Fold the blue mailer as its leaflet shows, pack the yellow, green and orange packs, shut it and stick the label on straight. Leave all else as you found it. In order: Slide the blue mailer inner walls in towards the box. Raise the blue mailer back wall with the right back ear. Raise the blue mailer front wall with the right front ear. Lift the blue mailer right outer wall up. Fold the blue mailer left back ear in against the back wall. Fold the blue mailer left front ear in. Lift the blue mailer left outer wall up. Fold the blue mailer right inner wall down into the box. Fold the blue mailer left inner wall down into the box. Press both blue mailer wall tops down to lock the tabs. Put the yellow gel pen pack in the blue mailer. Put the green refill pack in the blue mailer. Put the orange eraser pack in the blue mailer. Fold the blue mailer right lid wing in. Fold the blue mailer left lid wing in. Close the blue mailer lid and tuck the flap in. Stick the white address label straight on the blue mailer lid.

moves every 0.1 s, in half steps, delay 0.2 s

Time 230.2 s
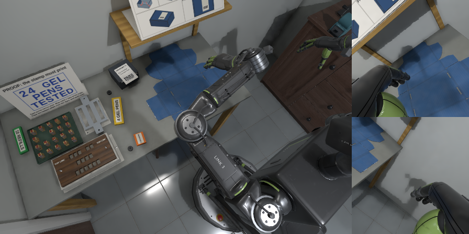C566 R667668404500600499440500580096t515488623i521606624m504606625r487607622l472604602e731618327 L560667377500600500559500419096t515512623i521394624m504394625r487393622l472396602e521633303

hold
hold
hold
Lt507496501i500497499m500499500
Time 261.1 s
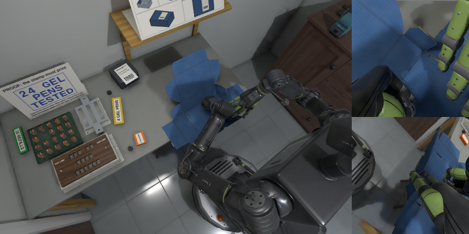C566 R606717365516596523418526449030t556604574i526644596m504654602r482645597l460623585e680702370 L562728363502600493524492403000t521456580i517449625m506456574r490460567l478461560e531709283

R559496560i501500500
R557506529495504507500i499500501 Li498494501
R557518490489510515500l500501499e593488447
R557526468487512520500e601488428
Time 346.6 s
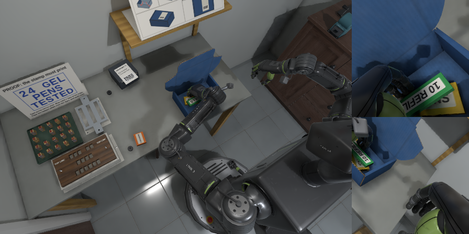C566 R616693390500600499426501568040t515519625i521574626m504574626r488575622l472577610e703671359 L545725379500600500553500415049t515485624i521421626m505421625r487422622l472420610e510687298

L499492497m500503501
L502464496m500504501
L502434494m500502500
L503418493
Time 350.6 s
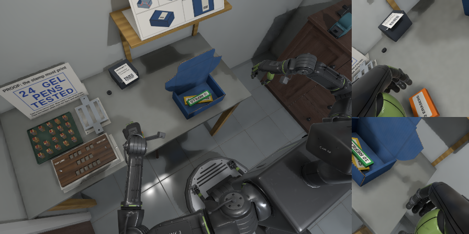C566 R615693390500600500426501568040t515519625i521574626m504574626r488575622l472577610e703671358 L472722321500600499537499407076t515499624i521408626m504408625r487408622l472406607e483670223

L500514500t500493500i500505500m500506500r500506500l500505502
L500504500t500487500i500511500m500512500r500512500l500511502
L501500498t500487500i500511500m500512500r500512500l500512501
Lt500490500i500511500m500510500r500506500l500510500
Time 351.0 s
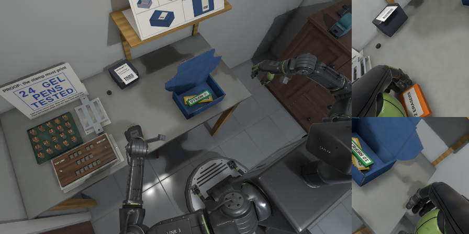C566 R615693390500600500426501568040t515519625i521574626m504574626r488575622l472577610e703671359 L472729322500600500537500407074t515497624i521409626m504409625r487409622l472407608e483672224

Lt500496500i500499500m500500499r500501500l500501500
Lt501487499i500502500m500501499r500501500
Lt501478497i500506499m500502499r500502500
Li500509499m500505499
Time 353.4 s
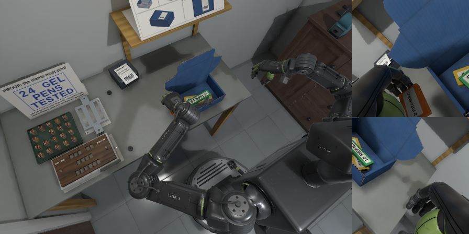C566 R615693390500600500426501568040t515519625i521574626m504574626r488575622l472577610e703671359 L515699354495599510545511411055t515488624i521418626m504418625r488418621l472422609e485679265

L592498564507494503500
L588512562507494503500e566504585
L582526557507494503500e566508570
L565530546506494502500e556512551
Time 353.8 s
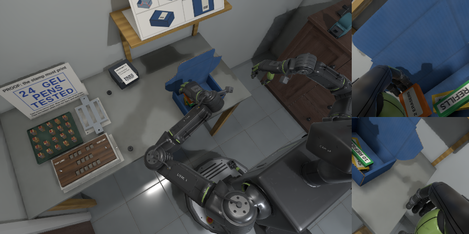C566 R616693390500600499426501568040t515519625i521574626m504574626r488575622l472577610e703671359 L535699369491599514549517414055t515488624i521418626m504418625r488418621l472422609e498682288

L547526531504496502500e542512534
L525514513
L508502501503500499500
L499498497
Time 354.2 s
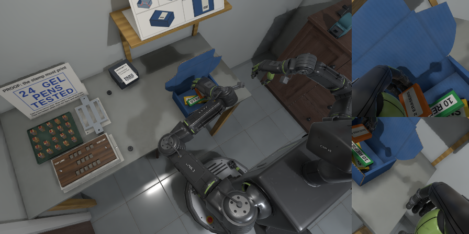C566 R616693390500600499426501568040t515519625i521574626m504574626r488575622l472577610e703671359 L548705378489598517552520417055t515488624i521418626m504418625r488418621l472422609e510683300

hold
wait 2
L497498497
hold
hold
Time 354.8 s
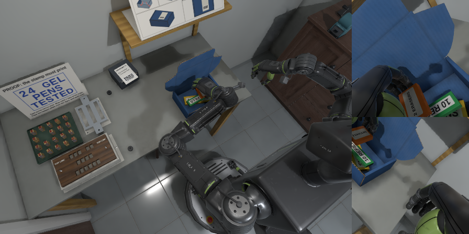C566 R616693390500600499426501568040t515519625i521574626m504574626r488575622l472577610e703671359 L548705378489598518552521417055t515488624i521418626m504418625r488418621l472422609e511684300

hold
L496518500490500493500
L493538506480500487500
L493550510476500485500
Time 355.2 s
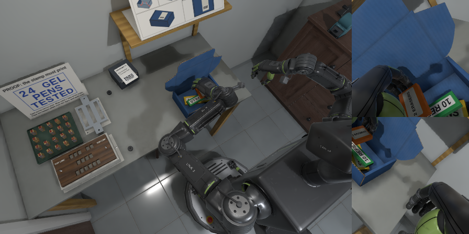C566 R616693390500600499426501568040t515519625i521574626m504574626r488575622l472577610e703671359 L548706378489598518552521417055t515488624i521418626m504418625r488418621l472422609e510684300

L493550510480500487500
L496542505488500493500
L498528499
L499518497
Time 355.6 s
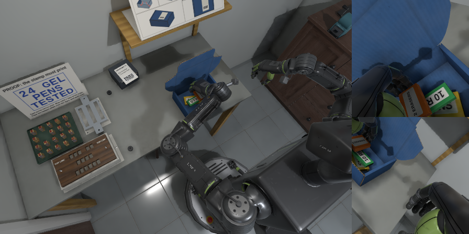C566 R616693390500600499426501568040t515519625i521574626m504574626r488575622l472577610e703671359 L547714380498600503553504415055t515488624i521418626m504418625r488418621l472422609e513687300

L499512497t501483498i499508499m500506499r500502500
Lt500494500i500503500m500502500r500501500
Lt500501500i500499500m500499500r500499500l500499500
Lt500503500i500497500m500497500r500497500l500496500
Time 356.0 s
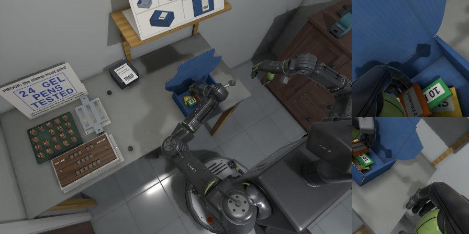C566 R616693390500600499426501568040t515519625i521574626m504574626r488575622l472577610e703671359 L547721380500600500553500415055t515488624i521418626m504418625r488418621l472422609e513689300

L499498497t500504500i500495500m500495500r500495500
Lt500510500i500490500m500490500r500491500l500487498
Lt500508500i500494500m500494500
Lt500504500
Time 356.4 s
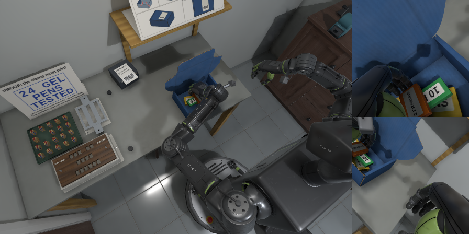C566 R616693390500600499426501568040t515519625i521574626m504574626r488575622l472577610e703671359 L547721380500600500553500415062t515491625i521415626m504415625r487415621l472418610e513689299

L501494498
L502470496
L499444493e491470511
L484422478502500501500
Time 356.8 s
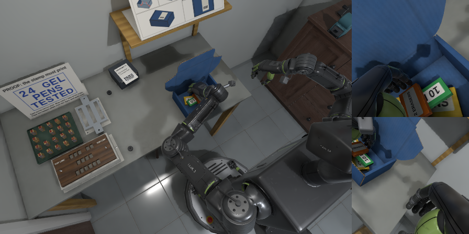C566 R616693390500600499426501568040t515519625i521574626m504574626r488575622l472577610e703671359 L547721380500600500553500415075t515498625i521409626m504408625r487408621l472407608e513689299

L462414462506500502500
L438424442508500506500
L417438429512500507500
L409446423514500508500
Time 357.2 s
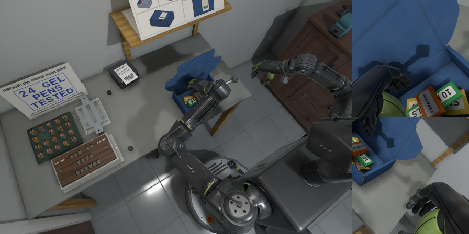C566 R616693390500600499426501568040t515519625i521574626m504574626r488575622l472577610e703671359 L543707376499600502553503415075t515498625i521409626m504409625r487408621l472407608e508683299

L411450424512500507500e431480413
L429458438508500506500
L449468456507500505500
L474484475
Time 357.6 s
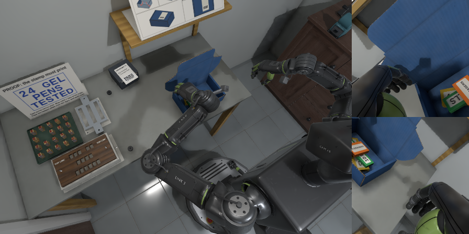C566 R615693390500600499426501568040t515519625i521574626m504574626r488575622l472577610e703671359 L525694361493599512553514416075t515498625i521409626m504409625r487408621l472407608e493680282

hold
hold
hold
R484490521493504510500t500496500i500504500m500504500r500504500l500504500 L490482518500504500500t500490500i500511500m500512500r500512500l500517502
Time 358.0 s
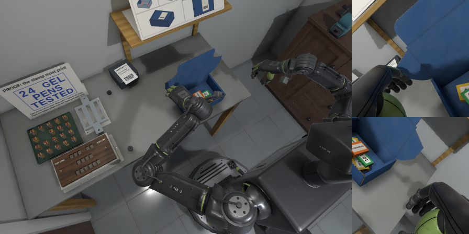C566 R616693390500600499427501568040t515519625i521574626m504574626r488575622l472577610e703671358 L518690355491598515552517416075t515498625i521409626m504409625r487408621l472407608e489678275

R468482549486508522500 L478464541500508500500
R455476579477514534500 L465448565499512502500t500490500i500511500m500512500r500512500l501514500
R447470597471518542500 L460436583499514502500t500491500i500512500m500512500r500512500l501503500
R445468602469520547500 L468434589501514503500t500491500i500511500m500507500r500510500l500504500
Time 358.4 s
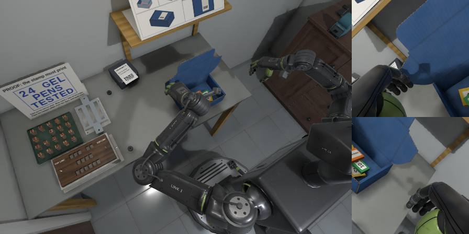C566 R612691395492600494428498570046t515517625i521577626m504578626r488578622l472580610e700674361 L516687360491599515550517415059t515491625i521417626m504418625r487417622l472421610e489676277

R445470601470522550500 L489442585501512503500t500490500i500506500m500505500r500505500
R443474597470522550500 L535464576t500497499i500503499r500503500
R439484591468522549500 L577484568502502501500t501488497i500508498m500506499r500501500e552474571
R430510572469522547500 L601498564t500495499i500503499m500501499
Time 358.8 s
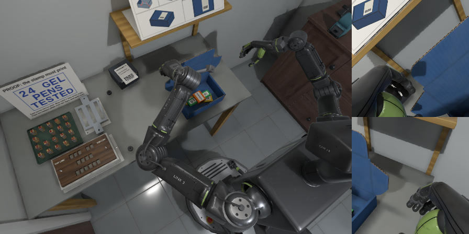C566 R599685416459588475441495580048t515516624i521578626m504578626r488578622l472581610e686682367 L509675378491599514541517410036t515480625i521429626m504428625r487429622l472427609e493666289

R419538550471522546500 L602500562t501489498i500505499m500502499
R411554525473520543500 L586502548t499504501i500496501m500499500
R409554504478516536500 L565502535t499500501i500501501m500504501r500505500l500505500
R422540484486510522500 L550514526
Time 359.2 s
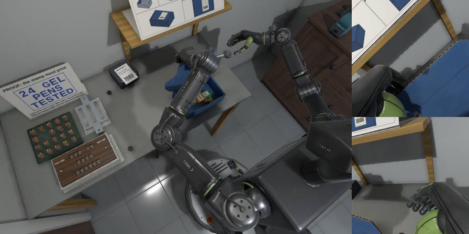C566 R582686432428560466455497589048t515516624i521578626m504578626r488579622l472581610e669690370 L528673393491599514540517410023t516471623i521435624m504431625r487430622l472428609e506662305

R445524472495506511500 L542524523t500498500i500504500m500504500r500505500l500505500
R472508479 L527524514t500497500i500504500m500505500r500505500l500506500
L514518504t500497500i500504500m500505500r500505500l500506500
L503510499i500504500m500505500r500505500l500506500
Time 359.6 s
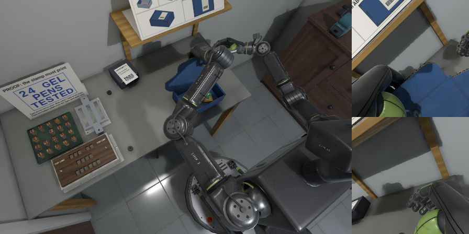C566 R566695430416542466462500593048t515516624i521578626m504578626r488579622l472581610e659699366 L540676401491598515540517410021t515471624i521436625m504435625r487435622l472433609e516662311

R500498496 Lt500497500i500505500m500505500r500505500l501506500
Lt500497500i500504500m500505500r500505500l501506500
Lt500497500i500505500m500505500r500505500l500506500
Lt500497500i500505500m500505500r500505500
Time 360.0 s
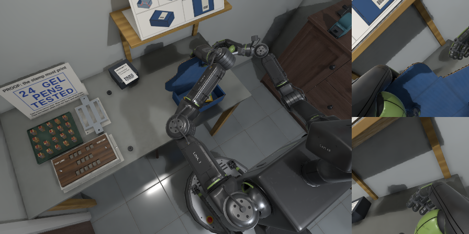C566 R565695429416542466463500593048t515516624i521578626m504578626r488579622l472581610e659700366 L542679402491598515540517410012t515468624i521441625m504441625r487441622l472441610e517663312

Lt500496500i500505500m500505500r500505500
Li500505500
Lt500496501i500501500
Lt500494498i499504498m500502499r500504500l500505500
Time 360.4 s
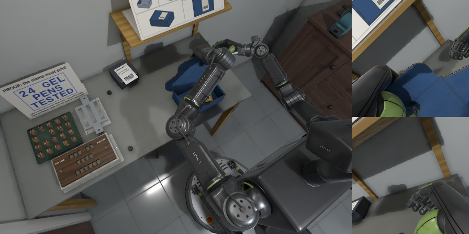C566 R565695429416542466463500593048t515516624i521578626m504578626r488579622l472581610e659700366 L542679402491598515540517410002t515464624i521446626m504448626r487448622l472446610e517663312

Lt502482493i499511495m500505497
R498496495 Lt503471486i499517492m500508495
R496496479 L499502497t504470484i499518491m501509495r501506497
R496498463500502500500 L500504496t504470485i500519491m501510495l501502499
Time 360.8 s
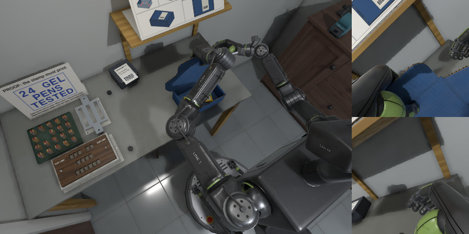C566 R565695429416542466463500593048t515516624i521578626m504578626r488579622l472581610e659700366 L542679402491598515540517410000t515462624i521448625m504449625r487451622l472450610e517663312

R503496458 L501508494r502506497
R509496458t501499500 L502510494l501501499
R507496459t502498500 Lm501509496
R500496459 L501512498
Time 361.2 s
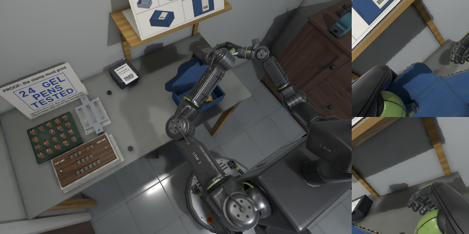C566 R565695424415542467464500593047t513517624i521578626m504578626r488579622l472581610e662702363 L542680401491598515540518410000t515461624i519448625m504450625r487452622l472452609e517664312

R494498458t503496500
R487498459
R479498463t503494501
R471498466t502501501i500495500m500494500r500495500l500496500 Lt503470485r501504498l499500500
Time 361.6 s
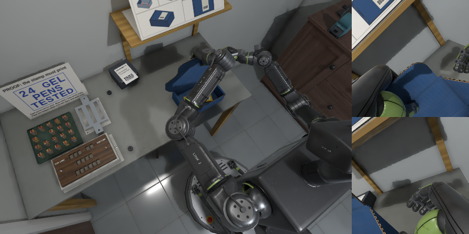C566 R566695416415542467464500593044t514519624i521578626m504578626r488579622l472581610e667705360 L542680401491598516540518410000t515461624i520449625m503450625r488452622l472452609e517664312

R464498471501496498500t501503501
R462498477501492498500i500495500m500494500r500495500
R463498484500490500500t500504500i500494500m500494500r500495500l500496500 L501510498498500499500
R468500488498490499500t500504500i500494500m500494500r500495500
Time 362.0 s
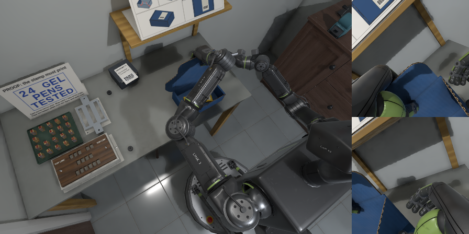C566 R562694410415542467464500593041t515520624i521576626m504575626r488576622l472579610e665707359 L542680401491598516540518410000t515461624i520448625m503450625r488452622l471451609e517664312

R473498493500492500500t501505500i500494500m500494500r500495500l500496500
R476498496500492500500t501498500i500494500m500494500r500495500l500496500
R479498498500490500500i500494500m500494500r500495500l500496500
R483498499500492500500i500494500m500494500r500495500l500495500
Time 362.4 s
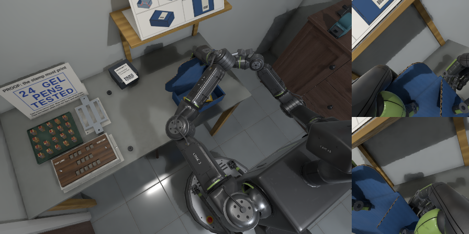C566 R555695406418542460456500590027t514526624i521568626m504567626r488569622l472574610e660706360 L542680401491598515540518410000t515461623i520448625m503450625r488452622l471451609e517664312

R487498501500494500500i500494500m500494500r500495500l500495500
R487498499500494500500i500494500m500494500r500495500l500495500
R492500499i500494500m500494500r500495500l500494500
R494498498500496500500i500493500m499494500r500495500l500494500
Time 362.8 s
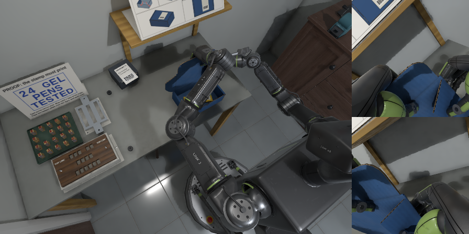C566 R551694406421542455451500587024t514521624i521560626m504559626r488562622l472568610e656704362 L542680401491598515540518410000t515461623i520448625m503450625r488452622l471451609e517664312

R497498497t501503500i500496500m500499500r500492500l500492500
R500498496t502512498i500496497m500499498r500492500l500489500
R501500494t503524494i499491495m500496497
Rt504532489i499485492m500492495r501495497
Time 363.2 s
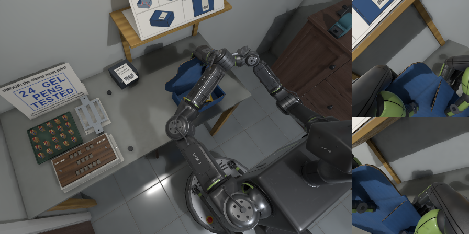C566 R550695406423542453448500585017t514521624i521554626m504553626r488557622l472561610e654704363 L542680401491598515540518410000t515461623i520448625m503450625r488452622l471451609e517664312

R502498496t503527490i499484492m501491495r501492496l501497499 Ll501501500
Rt502525490i499482492m501489495l501496499
Rr501493497
Rt502526490i498481492m501489496
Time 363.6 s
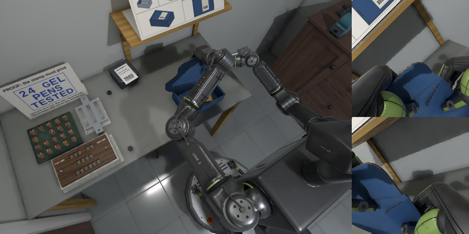C566 R550695406423542453448500585003t515534622i521551624m504552624r488552622l472552610e655704363 L542680401491598515540518410000t515461623i520448625m503450625r488452622l471451609e517664312

Rr501493497l502497499
Rt502524491i499483492r501494497
Rt500511497i499492497m499496498r500497499l501499499
Rt500500499i500501500m498501500r500501500l499501500
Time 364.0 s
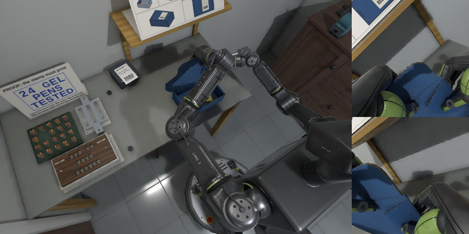C566 R550695406422542453448500585002t515533623i521550625m505550625r488551622l472551610e655704363 L542680401491598515540518410000t515461623i520448625m503450625r488452622l472452609e517664312

Rt500498500i500503500m498503500r500503500l500502500
Rt500496500i500507501m499505500r500504500l499504500
Rt500491501i500514500m500512500r499515500l501518499
Rt500491500i500514499m500514499r500513500l501519499
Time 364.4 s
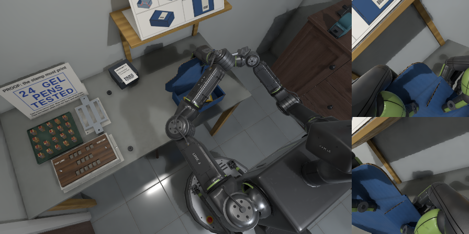C566 R550695406422542453448500585008t515530623i520553625m504553626r487553622l472553610e655704363 L542680401491598515540518410000t515461623i520448625m503450625r488452622l472452609e517664312

Rt500493500i500509499m500510499r501508499l501511499
Rt501495500m500505500r501504499l500503500
R506498502502506501500t501488500i500510500m500510500r500510500l500509500
R518496508502514501500t501488500r500510500l500509500 Lt501474488i500517493
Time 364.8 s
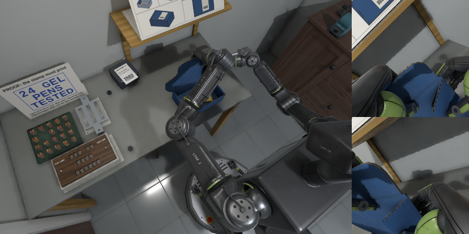C566 R551695405423542453448500585032t514520624i521567625m503567625r488566621l472570609e655704363 L542680401491598515540518410000t515461623i520448625m503450625r488452622l471452609e517664312

R534496508500518500500t501490500r500507500 L501504498t500487495i500508497m501504498r500502499
R546498505500518500500 L501494498t500501500i501500500m500499500r500499500l500499500
R551498509500516500500t500499500 L500492496t500502500i501497500m500497500r500497500l500498500
R549496517500512500500t500504501m501500501 Lt500504500i500495500m500496500r500496500l500496500
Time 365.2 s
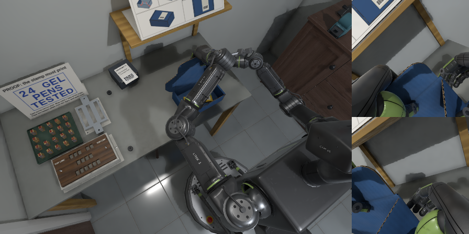C566 R554694407419542459455500589054t515507624i521576625m503576625r488576621l472579609e659705361 L542680401491598515539518410000t515461624i518448625m503450625r488452622l471452609e517664312

R547486531500506500500t500507501 Lt500512500i500487500m500484500r501485500l499484501
R548474545t500505500i500499500m500498500r500498500l500496500 L499496497t500509500i501491500m500491500r500486501l500487501
R534468537508498492500t499513500i500496501m500495500r500495500l500494500 L486484498t500512501i501488500m500488500r500485500l501483500
R511472514515496480500t499513500m500495500l500494500 L468466497t500514501i501485500m501487500r499485499l501481499e483474493
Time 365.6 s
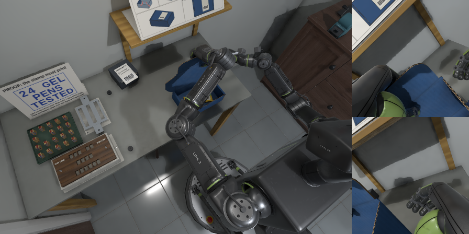C566 R565694412415542467464500593052t516509624i521576625m504576625r488577621l472579609e667705359 L542679401491598515540517410010t515467624i520442626m503443625r488445622l471445610e517663312

R493466497526494465500t500507500i500496500m500495500r500495500 L443458480t500511500m501486500l501485499e465476480
R484454491538492453500t500504500i500496500 L421462457r500491500l501491499
R482448490544490445500t500503499i500496499 L407476442m500496500r500496500
R483450488545490441500t500501500i501499500 L401490437i500499500
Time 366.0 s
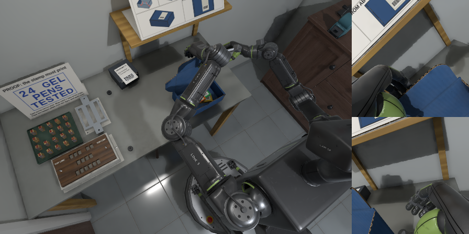C566 R569687417426561471460494591034t515522624i520572625m504570625r488571621l473572609e668698365 L534673399491598515540517410046t515484625i521423626m504424625r488424621l472421609e513660310

R483452488545490441500t500503500i500498500m500499500 L401498437
R483454488544490443500t500500501i500501500m500501500 L403498438501500498500
R479458484540490448500m500501500 L414502452508498486500e451522433
R470462478536490452500i500501500 L431510468515496471500e461530435
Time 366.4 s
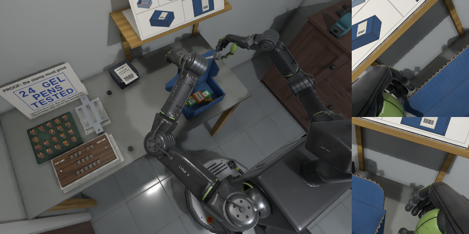C566 R567680416456589490449485585030t515524624i521569625m504569625r488569621l473572609e660682376 L515671387491598515540517410048t515485624i521422626m504422625r488421622l473419609e499662297

R445476465525494467500 L447516481521496457500
R418490449512496483500t500500499m500499500 L456520492526494446500
R399500436 L460526496528492440500
R393500434e404484485 L462528497531492439500
